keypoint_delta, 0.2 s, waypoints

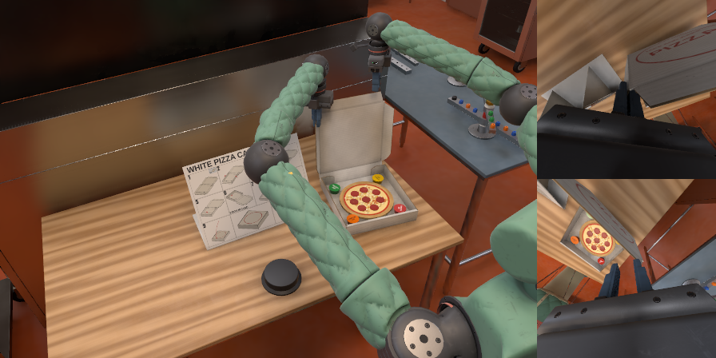R 330 824 1427, 2 100 -9, 31 8 95, 25. L 118 925 1363, 3 100 -9, 93 -6 -35, 2. Base. Camera 2023, -4 65 76, 100 6 0

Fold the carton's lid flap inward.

R457500497514498497489500501 L501500499493500503502500500 B500500500
